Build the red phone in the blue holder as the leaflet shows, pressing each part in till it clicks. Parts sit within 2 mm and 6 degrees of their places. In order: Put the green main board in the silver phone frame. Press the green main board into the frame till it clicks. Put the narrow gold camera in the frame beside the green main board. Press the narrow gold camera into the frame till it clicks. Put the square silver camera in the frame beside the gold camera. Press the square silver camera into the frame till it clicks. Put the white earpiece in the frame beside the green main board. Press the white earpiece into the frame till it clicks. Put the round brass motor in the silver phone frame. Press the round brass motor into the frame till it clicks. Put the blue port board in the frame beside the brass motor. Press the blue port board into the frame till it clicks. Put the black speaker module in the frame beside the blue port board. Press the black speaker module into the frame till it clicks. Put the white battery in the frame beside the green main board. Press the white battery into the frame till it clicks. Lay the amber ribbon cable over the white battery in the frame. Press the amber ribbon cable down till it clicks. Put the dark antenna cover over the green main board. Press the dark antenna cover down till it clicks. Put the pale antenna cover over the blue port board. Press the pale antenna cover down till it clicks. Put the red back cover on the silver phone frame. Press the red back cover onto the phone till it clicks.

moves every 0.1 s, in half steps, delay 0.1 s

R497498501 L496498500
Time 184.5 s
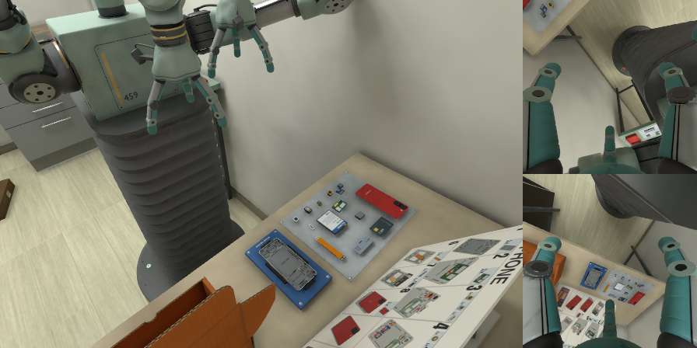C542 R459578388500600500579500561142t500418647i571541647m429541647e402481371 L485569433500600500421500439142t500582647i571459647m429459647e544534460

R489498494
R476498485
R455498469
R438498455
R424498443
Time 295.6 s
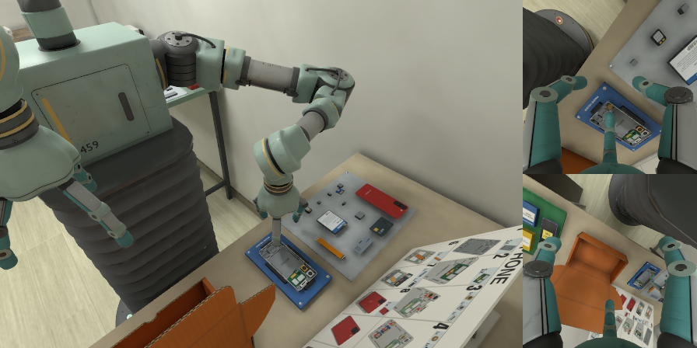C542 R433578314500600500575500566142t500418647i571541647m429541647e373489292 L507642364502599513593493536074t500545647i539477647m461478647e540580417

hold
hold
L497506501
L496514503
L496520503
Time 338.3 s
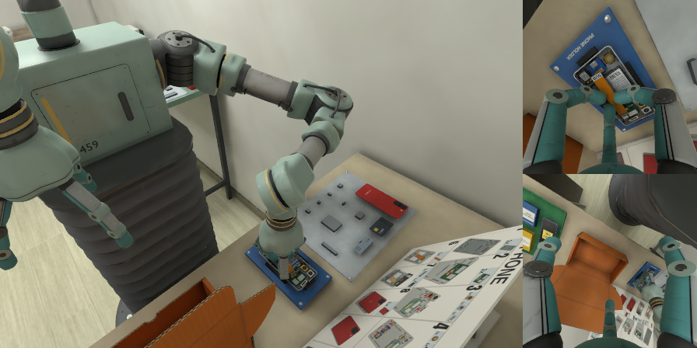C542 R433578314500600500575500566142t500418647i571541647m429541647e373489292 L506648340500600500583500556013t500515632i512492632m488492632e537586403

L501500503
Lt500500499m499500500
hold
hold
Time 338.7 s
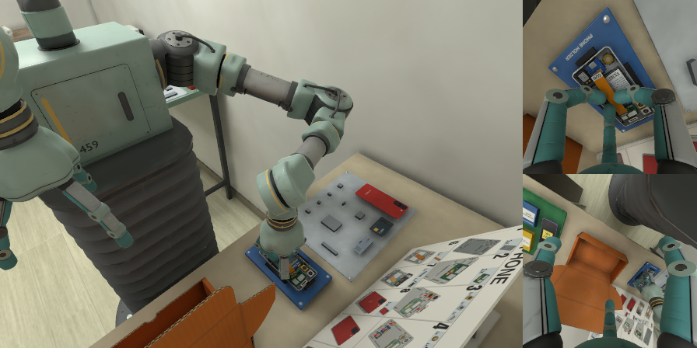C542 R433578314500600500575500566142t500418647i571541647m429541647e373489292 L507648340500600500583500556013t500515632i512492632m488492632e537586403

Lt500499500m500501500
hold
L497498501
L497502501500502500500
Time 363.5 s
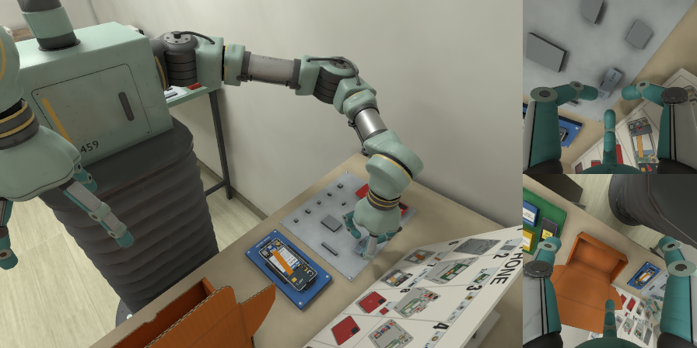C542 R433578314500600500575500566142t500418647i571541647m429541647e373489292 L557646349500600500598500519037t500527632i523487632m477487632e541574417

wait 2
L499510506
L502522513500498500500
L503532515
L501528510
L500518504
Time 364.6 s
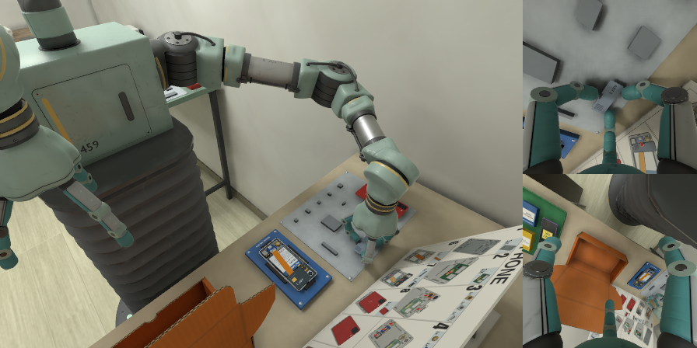C542 R433578314500600500575500566142t500418647i571541647m429541647e373489292 L558652351500600500598500520037t500527632i523487632m477487632e541577418

hold
Lt500493500i496502500m504502500
hold
Li496502500m504502500
Lt500501500i500501500m500501500
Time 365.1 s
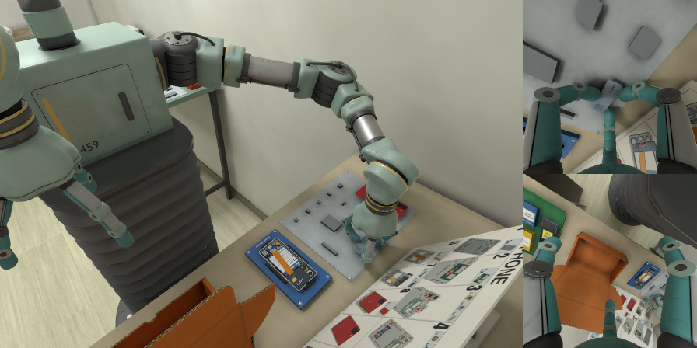C542 R433578314500600500575500566142t500418647i571541647m429541647e373489292 L558652351500600500598500520028t500520633i520488632m481489632e541577418

Lt500500499i497502499m503502499
Lt500499498i496502497m504502497
Li496502498m504502498
L497498501t500498499i496502498
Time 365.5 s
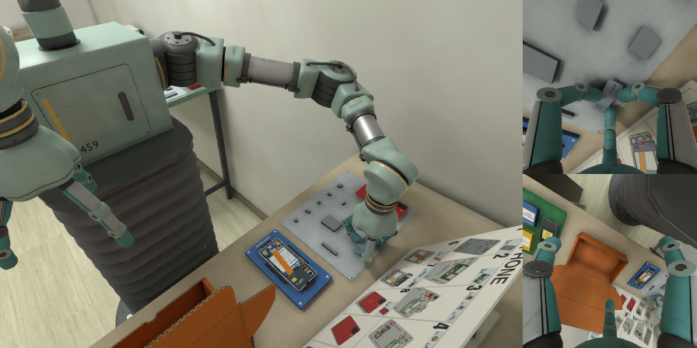C542 R433578314500600500575500566142t500418647i571541647m429541647e373489292 L558651351500600500598500520024t500520631i518490631m483491631e541577418

Li497502499m502501499
Lt500498500
hold
hold
L493486501
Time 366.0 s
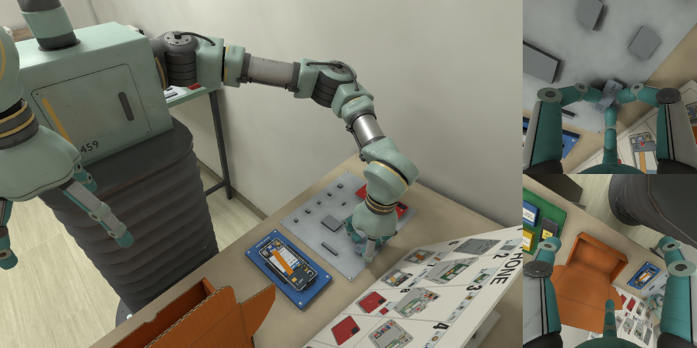C542 R433578314500600500575500566142t500418647i571541647m429541647e373489292 L558651351500600500598500520023t500519631i518489631m484492631e541577418

L487470500
L466454500
L442446498
L411456497
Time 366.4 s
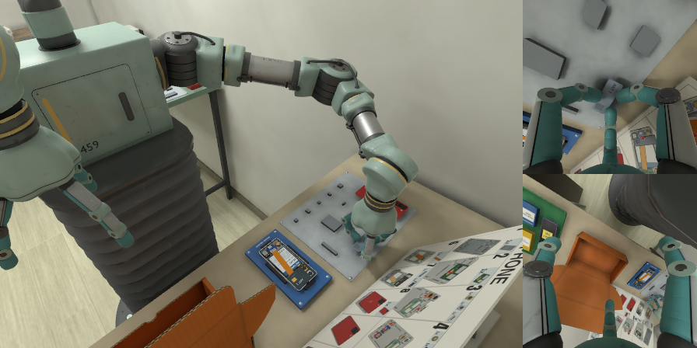C542 R433578314500600500575500566142t500418647i571541647m429541647e373489292 L555647351500600500598500520023t500519631i518489632m484492631e541575419

L387472495
L373486494
L367494493
L364498494
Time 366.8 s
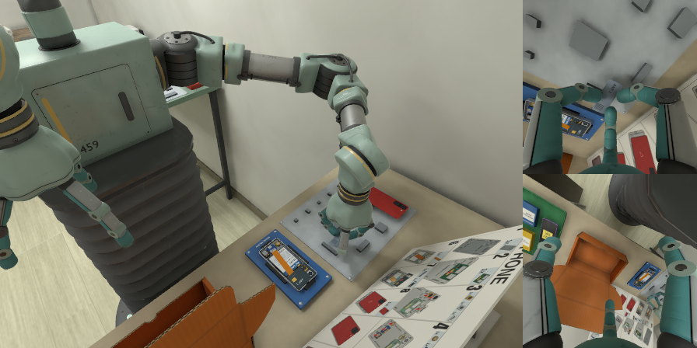C542 R433578314500600500575500566142t500418647i571541647m429541647e373489292 L537643350500600500598500520023t500519631i518489632m484492631e541575419

L364500494
L366504495
L373510494
L393518496
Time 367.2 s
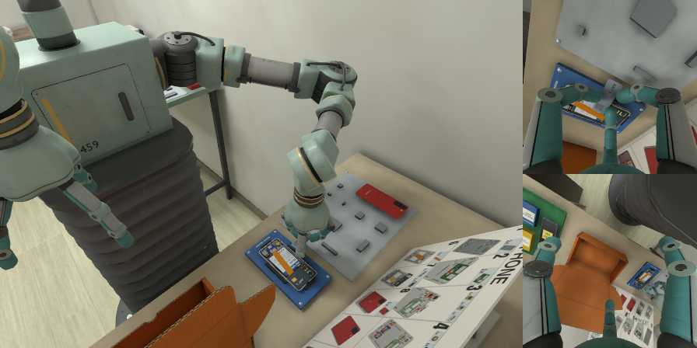C542 R433578314500600500575500566142t500418647i571541647m429541647e373489292 L515643349500600500598500520023t500519631i518489632m484492631e540578413

L417524498
L450520500
hold
hold
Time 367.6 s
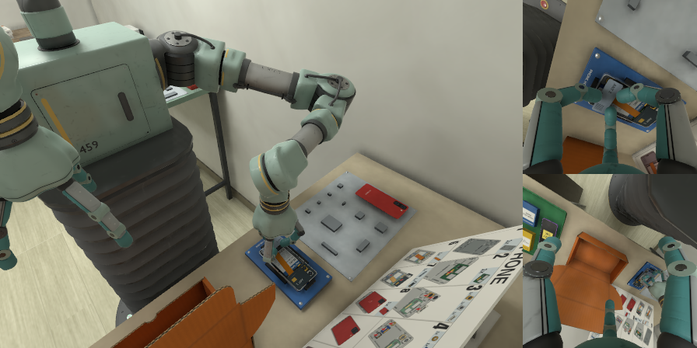C542 R433578314500600500575500566142t500418647i571541647m429541647e373489292 L503647349500600500598500520023t500519631i518489632m484492631e539582408

L497498501
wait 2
L497502501500504500500
L499506502500508500500
L499508502
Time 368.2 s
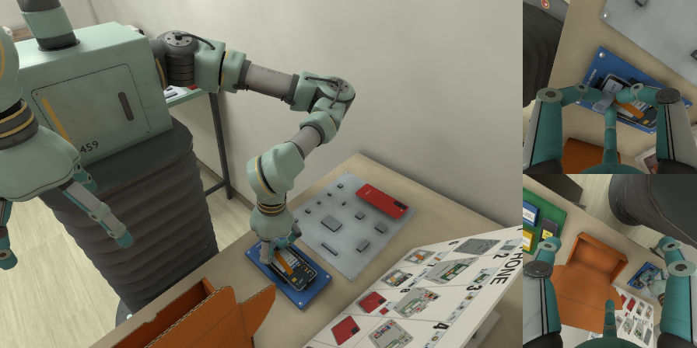C542 R433578314500600500575500566142t500418647i571541647m429541647e373489292 L502647349500600500598500520023t500519631i518489632m484492631e539583408

L499506502
hold
L497500501
hold
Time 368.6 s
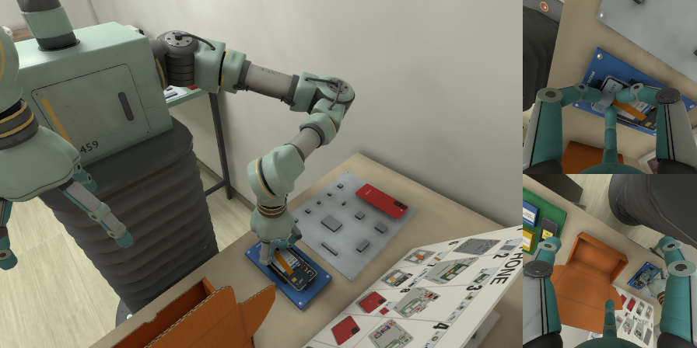C542 R433578314500600500575500566142t500418647i571541647m429541647e373489292 L502649349500600500599500517023t500519631i518489632m484492631e538584408

hold
Lt500500499m501499500
Lt500504501i501500500m498497501
Lt500508502i505497501m493495502
Lt500509502i507496501m492494502
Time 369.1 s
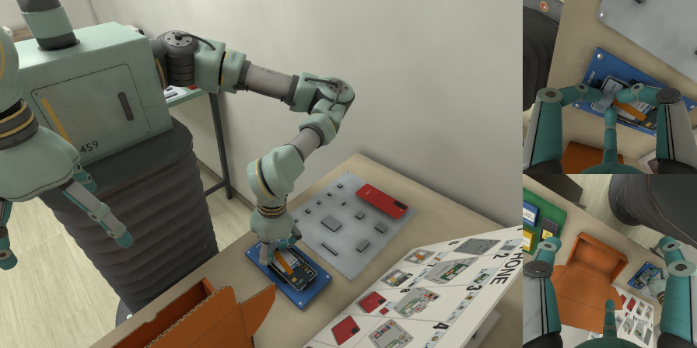C542 R433578314500600500575500566142t500418647i571541647m429541647e373489292 L502649349500600500599500517026t500521632i518489632m483491631e538584408

hold
Lt500502500
hold
hold
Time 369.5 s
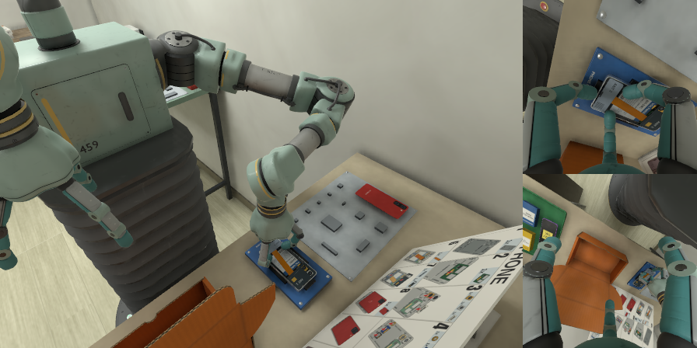C542 R433578314500600500575500566142t500418647i571541647m429541647e373489292 L502649349500600500599500517041t500528633i525486633m475486633e538584408

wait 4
L499486502t500505502i506497504m494496504
L497476501501500498500t500510509i513492514m486492514
L498464499504500497500t500515513i513493513m486492514
L497462501506500497500m487492511
L500464504509500496500m487492506
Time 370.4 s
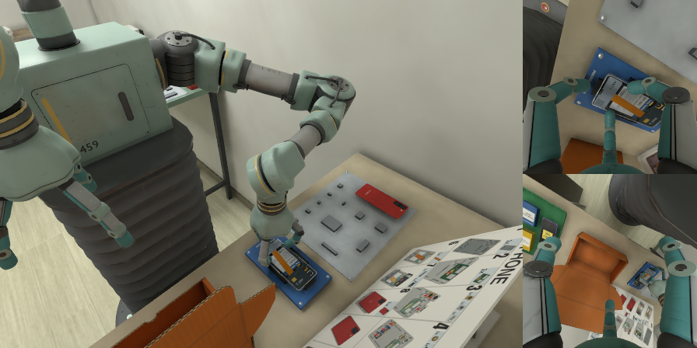C542 R433578314500600500575500566142t500418647i571541647m429541647e373489292 L502646349500600501599500517062t500539642i537479645m469482643e539582408

L502468517511500497500t500501501m497498500
L506476535511500497500m502501498
L510488549512500495500t500501500m503502498
L511496554512500495500
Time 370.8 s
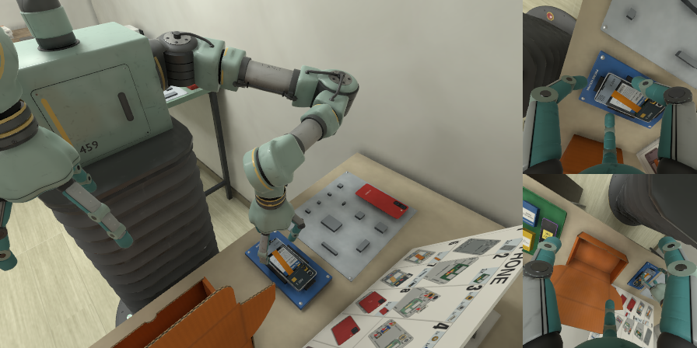C542 R433578314500600500575500566142t500418647i571541647m429541647e373489292 L503641352502600507599497517074t500544646i539478647m460477647e540577407

L509500550512500495500
L506498535
L502498517
hold
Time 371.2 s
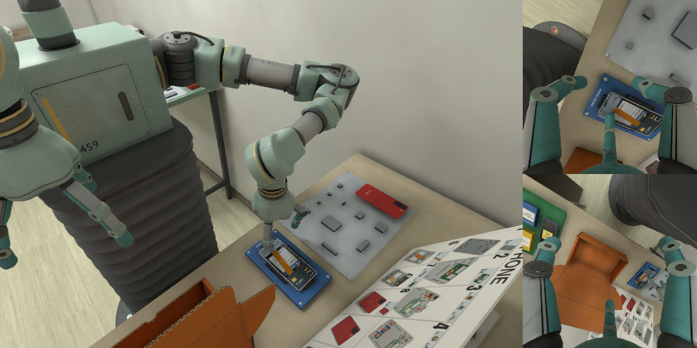C542 R433578314500600500575500566142t500418647i571541647m429541647e373489292 L505641359505599512598493517074t500545647i539478647m461477647e540576410

hold
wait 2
L499506502
L498516504
L498524504e498508499
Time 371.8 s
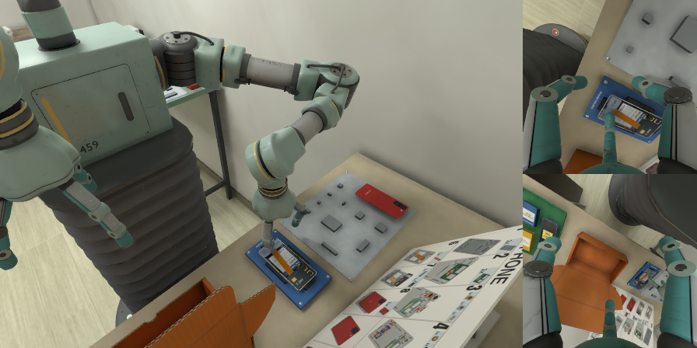C542 R433578314500600500575500566142t500418647i571541647m429541647e373489292 L505641360505599513598493516074t500545647i539478647m461477647e540576411

L498524504
L500526504
L500532509
L500536512
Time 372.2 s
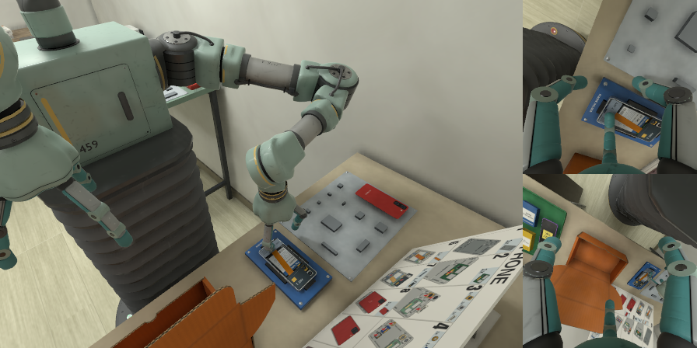C542 R433578314500600500575500566142t500418647i571541647m429541647e374489292 L505644360505599512598493516073t500545647i539478647m463478645e540577411

L500538512m497499503
L502536513m496498505
L501530514510500499500m494498506
L501518514m492497507
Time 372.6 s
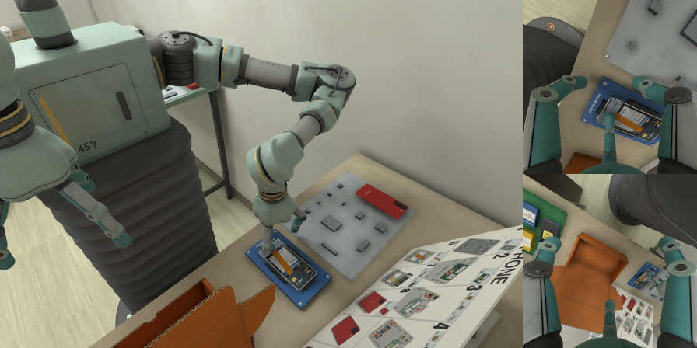C542 R432578314500600500575500566142t500418647i571541647m429541647e374489291 L505646359504600508598494516071t500545647i539478647m465479642e540578413

L500504512m491497508
L500488509m490496508
L499476506
L498478504m491497504
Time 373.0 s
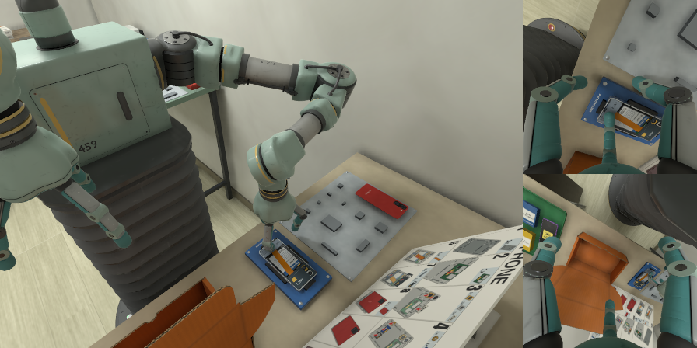C542 R433578314500600500575500566142t500418647i571541647m429541647e374489291 L505644360504599509599495516072t500545647i539478647m463478647e540577413

Lm492498501
L496490500m501501498
Lm505502497
Lm505502497
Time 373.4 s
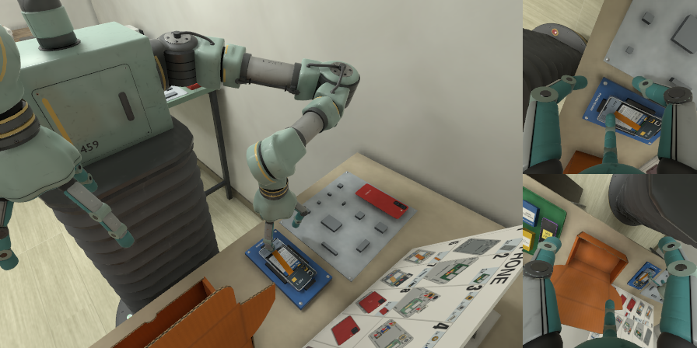C542 R433578314500600500575500566142t500418647i571541647m429541647e373489292 L505642360505599513598493516077t500545647i539478647m457476649e541575411

hold
L509494505t500506500i505497500m496497499
L525490513
L552486526497498501500
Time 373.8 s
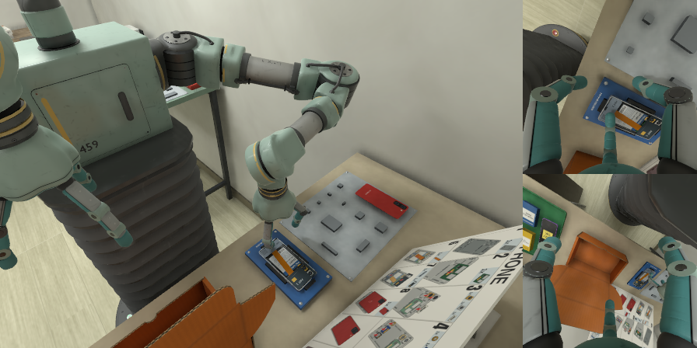C542 R433578314500600500575500566142t500418647i571541647m429541647e373489292 L506641360505599513598493516080t500548647i541476647m459477647e541574412

L578488540495498502500
L600492550494498503500
L611496556494498503500
L617498557493498501500
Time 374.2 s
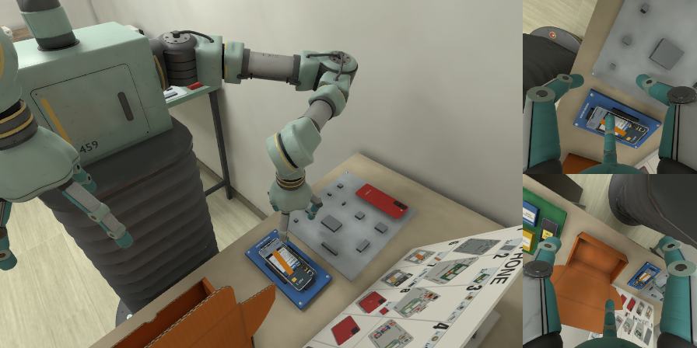C542 R433578314500600500575500566142t500418647i571541647m429541647e373489292 L516640365504599511598494517085t500550647i544475647m456475647e542572423

L617498557493498501500
L617498557493498501500
L617496557
L616496559493500501500
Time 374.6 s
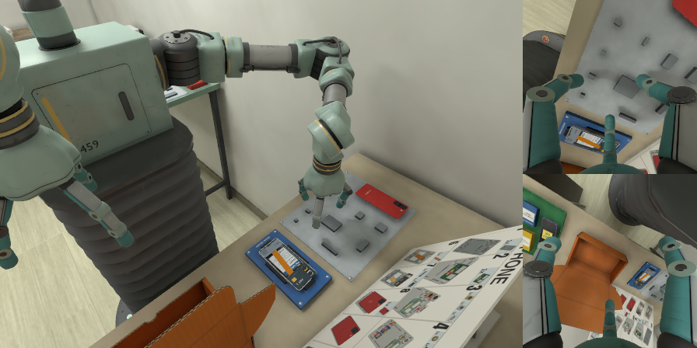C542 R433578314500600500575500566142t500418647i571541647m429541647e373489292 L538640375502600507598497519085t500550647i544475647m456475647e540569442

L617496557493500501500
L615498556493498501500
L613504555493498501500
L600512550
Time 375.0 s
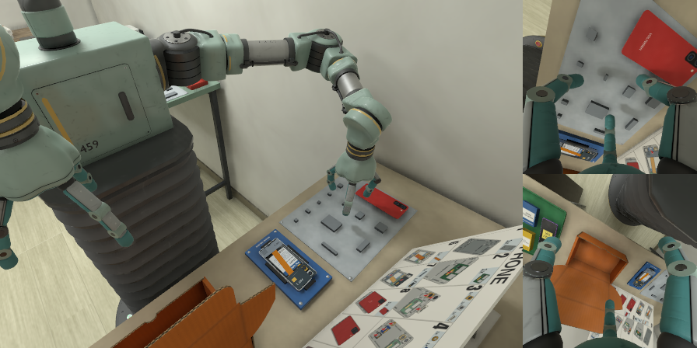C542 R433578314500600500575500566142t500418647i571541647m429541647e373489292 L558640385501600503598499519085t500550647i544475647m456475647e538568449

L582520542496498500500
L554520530
L528512515
hold
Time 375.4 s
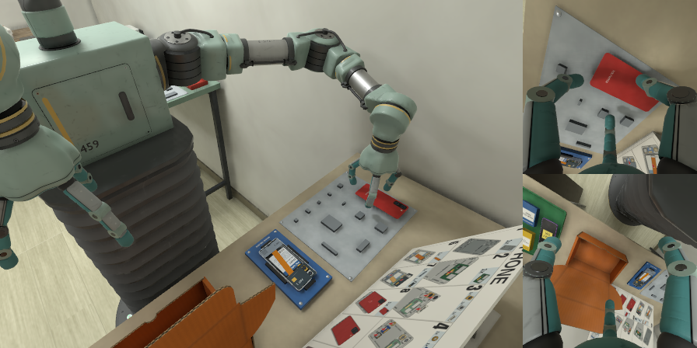C542 R433578314500600500575500566142t500418647i571541647m429541647e373489292 L571643391500600501598500520085t500550647i544475647m456475647e537568450

hold
L497496501
hold
L499498502
L501508507
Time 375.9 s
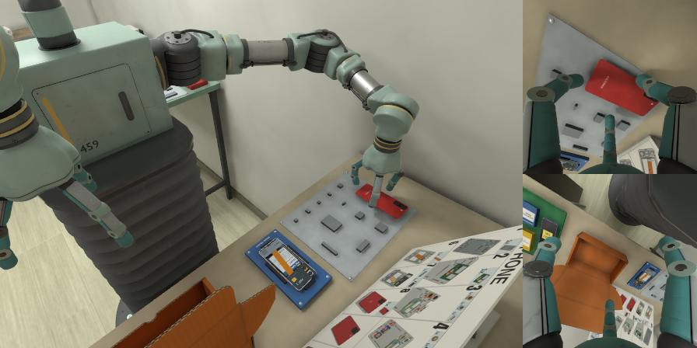C542 R433578314500600500575500566142t500418647i571541647m429541647e373489292 L573644391500600500598500520085t500550647i544475647m456475647e537569450

L502520513
L501528514
L500526509
L498516504
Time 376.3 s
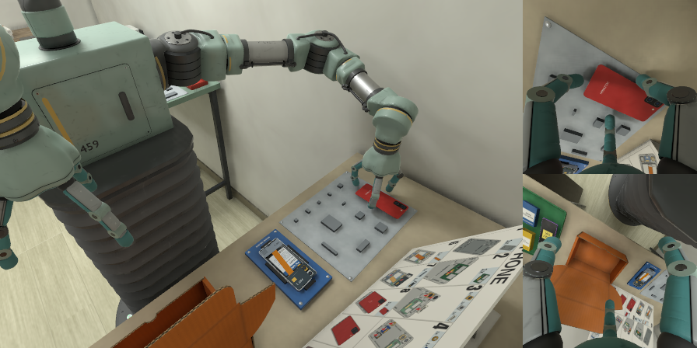C542 R433578314500600500575500566142t500418647i571541647m429541647e373489292 L573648393500600500598500520085t500550647i544475647m456475647e537570451

L497506501
hold
hold
hold
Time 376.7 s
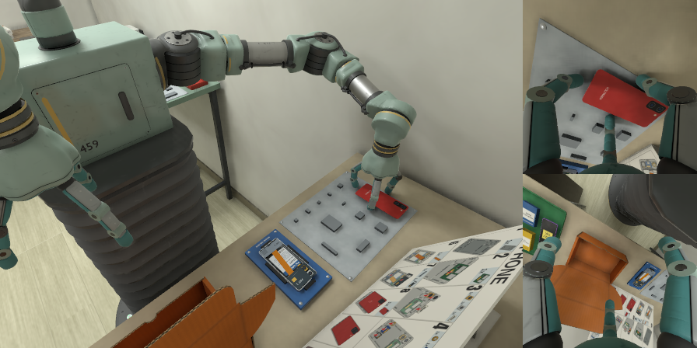C542 R433578314500600500575500566142t500418647i571541647m429541647e373489292 L573649393500600500598500520085t500550647i544475647m456475646e537570451

Lt500496500i496502500m504502500
Lt500491496i493504497m507504497
Lt500496500i494503500m506503500
Lt500492499i488506499m512507499
Lt500489498i485508497m515509497
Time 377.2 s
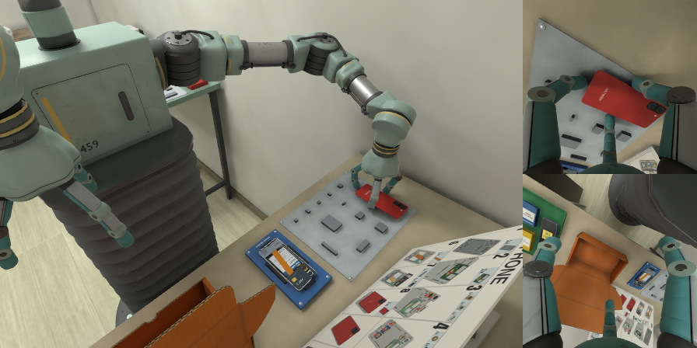C542 R433578314500600500575500566142t500418647i571541647m429541647e374489292 L573649393500600500598500520072t500543646i538478646m462478646e537571450

hold
Li492505498
Lt500491498i494504499
Lm511509497
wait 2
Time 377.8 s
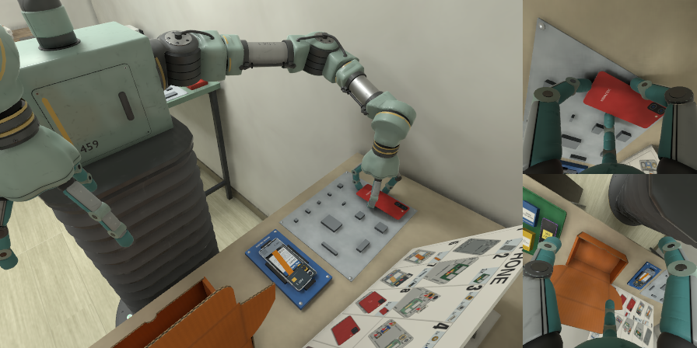C542 R433578314500600500575500566142t500418647i571541647m429541647e373489292 L573649393500600500598500520065t500541645i533481645m464478645e537571451

L494484499
L486470492m510510497
L467454477
L446448461e505482491
L417458443e507488483
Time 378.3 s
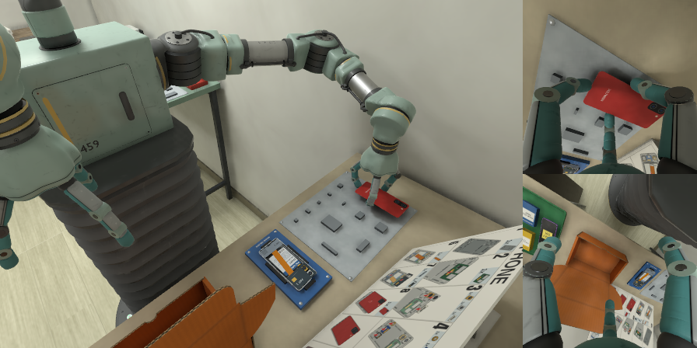C542 R433578314500600500575500566142t500418647i571541647m429541647e373489292 L571645392500600500598500520065t500542645i533481645m464478645e537569451

L399474431m510511496e510494474
L387490423e513506459
L384496421e514510453
L382496420
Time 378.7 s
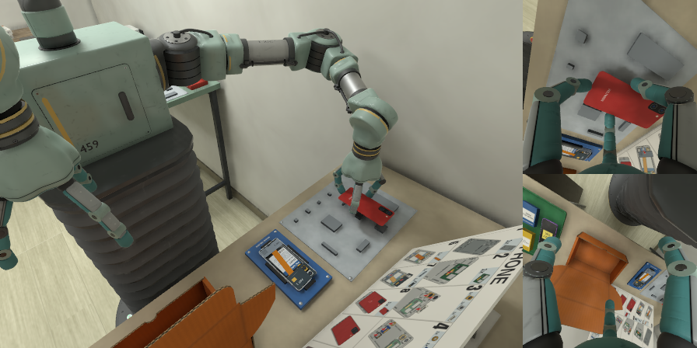C542 R433578314500600500575500566142t500418647i571541647m429541647e373489291 L555641381501600501598499520065t500542645i533481645m463479644e538568448

L382496420i495503499m510511497
L382496420499500502500
L382496420
L384498421
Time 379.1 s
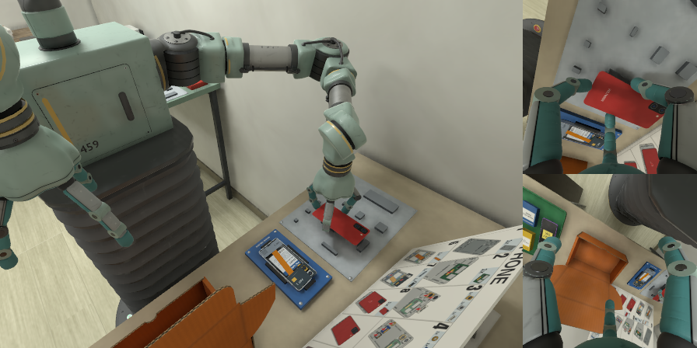C542 R433578314500600500575500566142t500418647i571541647m429541647e373489292 L536641367501600501598499520065t500542645i533481645m463479644e540570438

L384498421
L384500421i496503499
L387502423
L401512435e490524397
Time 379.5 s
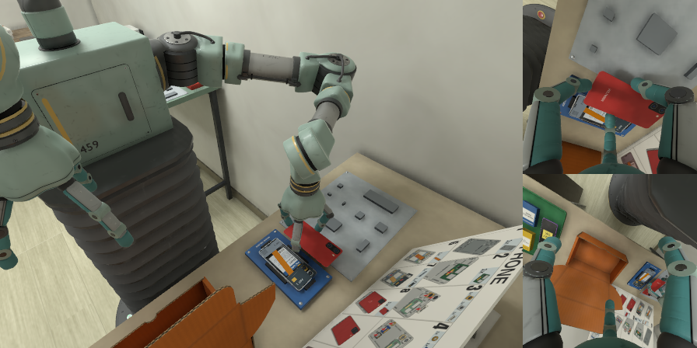C542 R433578314500600500575500566142t500418647i571541647m429541647e373489292 L517642354500600501598500520065t500542645i533481645m463479644e541574422

L423518449
L453516470
hold
Li497502499
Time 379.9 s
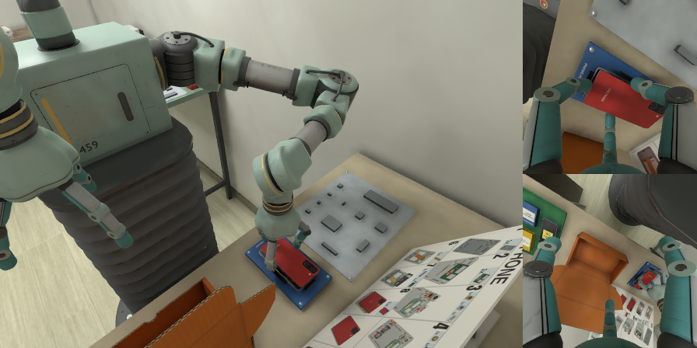C542 R433578314500600500575500566142t500418647i571541647m429541647e374489292 L505644346500600501598500520065t500542645i533482645m463479644e540578407

hold
L499498502
hold
hold
hold
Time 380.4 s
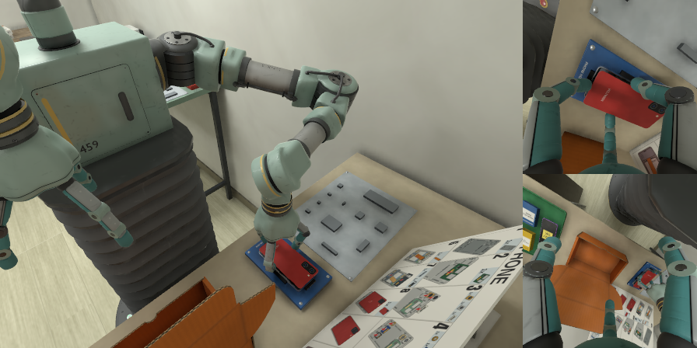C542 R433578314500600500575500566142t500418647i571541647m429541647e373489292 L505645346500600500598500520066t500542645i533481645m463479644e539579406

L499498502
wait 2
L496500503
L495502504500502500500
L495504504
L496504503
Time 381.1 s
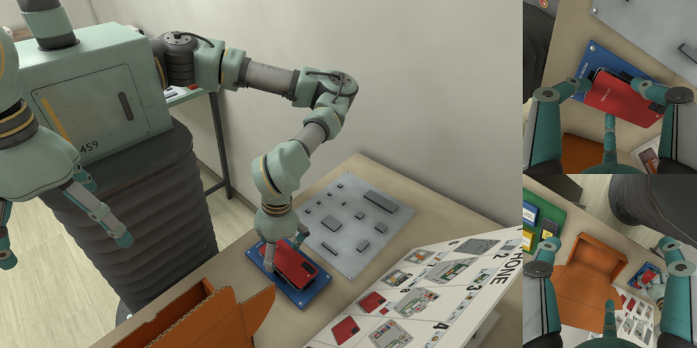C542 R433578314500600500575500566142t500418647i571541647m429541647e373489292 L504645346500600500598500520066t500542645i533481645m463479644e539579407

hold
hold
hold
Lt500493498i498502499m507508498
Lt500498500i499501500m502503500
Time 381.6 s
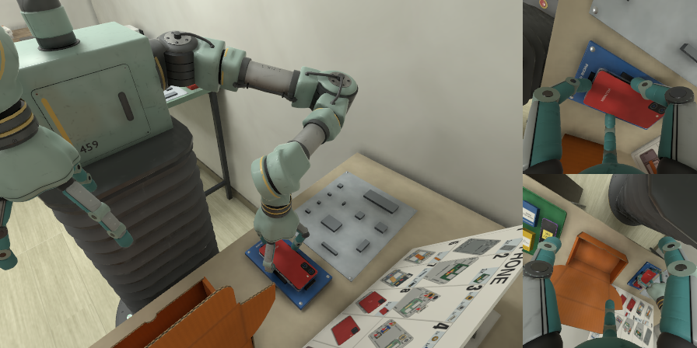C542 R433578314500600500575500566142t500418647i571541647m429541647e373489292 L504646346500600500598500519066t500542645i533481644m463479644e539579406

Lt500501501i501500501m499500501
Lt500502502i502499502m498499502
Lt500502501i503498502m497499502
Lt500503500i503498501m498499501
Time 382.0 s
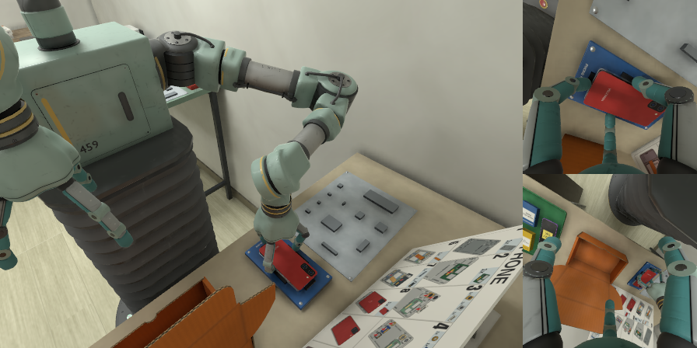C542 R433578314500600500575500566142t500418647i571541647m429541647e373489292 L504646346500600500598500519072t500545647i536480646m461478646e539579406

Lt500502500m498499500
Li503498500m499499500
Li503497500
Li503498500
Li502498500
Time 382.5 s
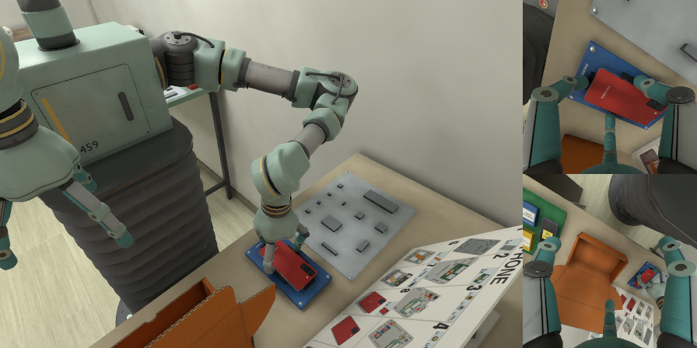C542 R433578314500600500575500566142t500418647i571541647m429541647e373489292 L504646346500600500598500519077t500547646i539478647m459477647e539579406

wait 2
L497486501t500501500i501499500
L499476502501500498500
L503466504505500498500i501500500
L511466506508500498500
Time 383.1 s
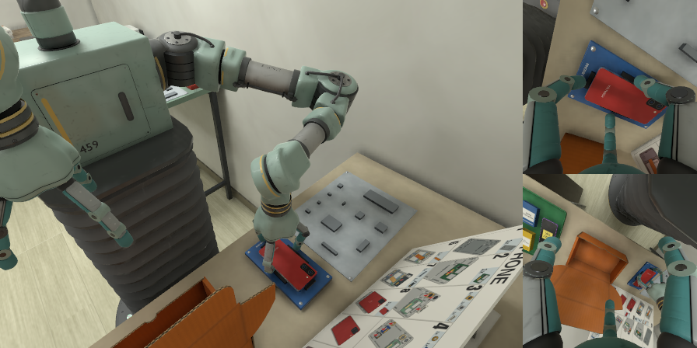C542 R433578314500600500575500566142t500418647i571541647m429541647e373489292 L504644346500600501598500519079t500548646i541476646m459477647e540577406

L523474512514500496500
L538486518515500494500
L545494522516500495500
L543498521515500494500
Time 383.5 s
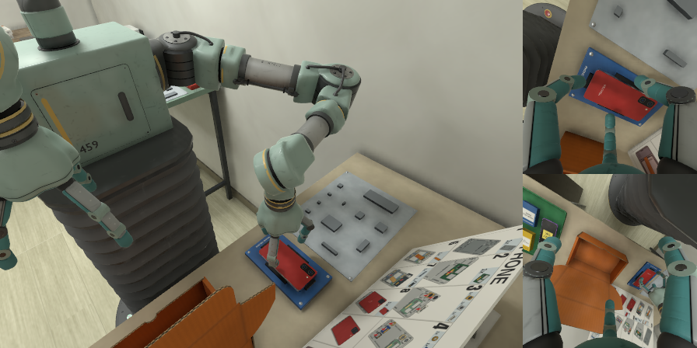C542 R433578314500600500575500566142t500418647i571541647m429541647e373489292 L509640348502600508598496519079t500548646i541476646m459477647e540573406

L528498515
hold
hold
hold
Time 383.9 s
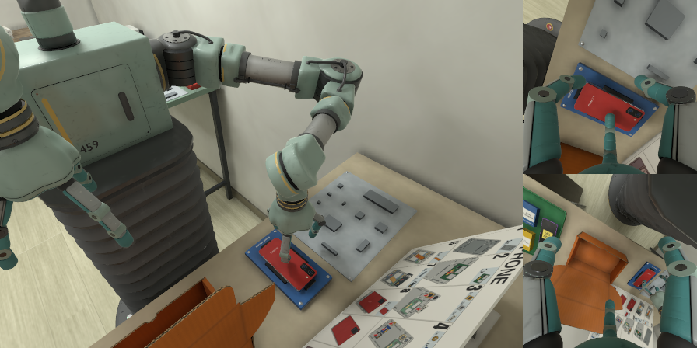C542 R433578314500600500575500566142t500418647i571541647m429541647e373489292 L514640351504599513598493519079t500548646i541476646m459477647e541572406

hold
L497506501
L497516501
L496524503
L498526504
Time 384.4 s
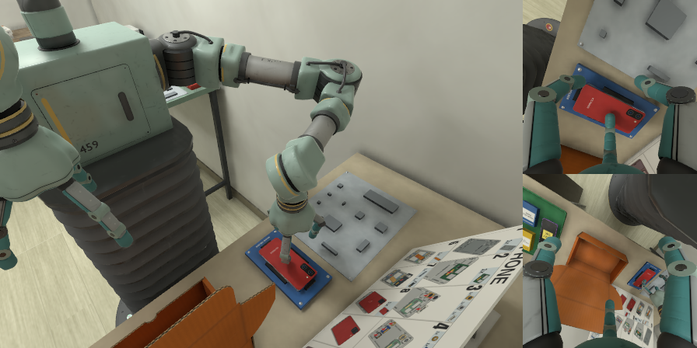C542 R433578314500600500575500566142t500418647i571541647m429541647e373489292 L514643351504599513598493519079t500548646i541476646m459477647e540573406

L499530506
L500540509m498499501
L500546512
L501548514m496498503
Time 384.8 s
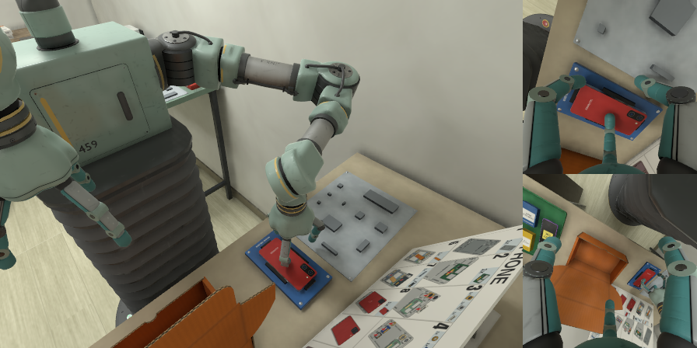C542 R432578314500600500575500566142t500418647i571541647m429541647e374489292 L513645350504599509598494519077t500548646i541476646m462478643e540575408

L502546517m494497505
L502540517m492496506
L502524517m491495507
L500506513m489495508
